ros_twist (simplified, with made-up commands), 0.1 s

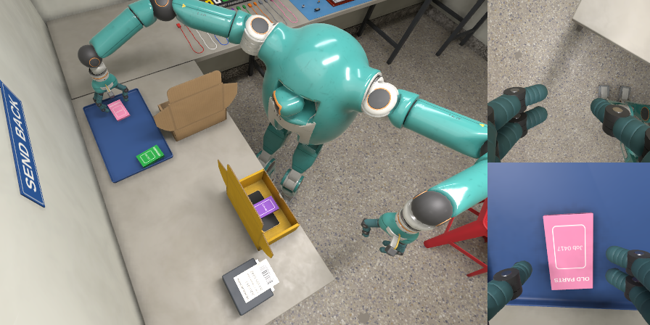R 459 -623 60, -1 -1 -100, 95 -30 0, 69, tips 0 -43 146, 12 42 147, -12 43 147. L 393 432 191, 6 0 -100, -1 -100 0, 40, tips 0 29 145, 12 -28 147, -12 -28 146. Base. Camera 782 209 956, -41 -25 -88, -59 81 5

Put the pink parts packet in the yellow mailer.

right_twist: {linear: {x: 0.002, y: -0.009, z: -0.107}, angular: {x: 0.00, y: 0.00, z: 0.00}}
right_gripper: {position: 0.068}
right_thumb: {thumb_x: 0.000, thumb_y: 0.000, thumb_z: 0.000}
right_index: {index_x: 0.000, index_y: 0.000, index_z: 0.000}
right_middle: {middle_x: 0.000, middle_y: 0.000, middle_z: 0.000}
left_twist: {linear: {x: 0.000, y: 0.000, z: 0.000}, angular: {x: 0.00, y: 0.00, z: 0.00}}
left_gripper: {position: 0.040}
left_thumb: {thumb_x: 0.000, thumb_y: 0.000, thumb_z: 0.000}
left_index: {index_x: 0.000, index_y: 0.000, index_z: 0.000}
left_middle: {middle_x: 0.000, middle_y: 0.000, middle_z: 0.000}
cmd_vel: {linear: {x: 0.000, y: 0.000}, angular: {z: 0.00}}
